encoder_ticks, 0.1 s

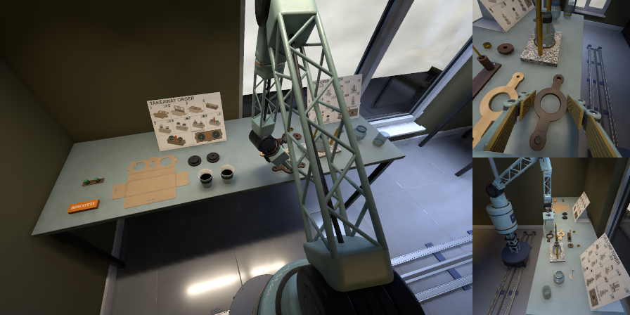R joints 6 57 127 -108 39 6, 638 -263 29, 8 -61 -79, -99 -14 0, 86. Torso joints 220. Base. Camera 56 191 847, 64 -16 -75, -24 -97 0
2111,2693,3493,820,2491,2113,86,220,0,0,2048

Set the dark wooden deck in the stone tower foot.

2117,2660,3502,842,2485,2077,77,220,0,0,2048
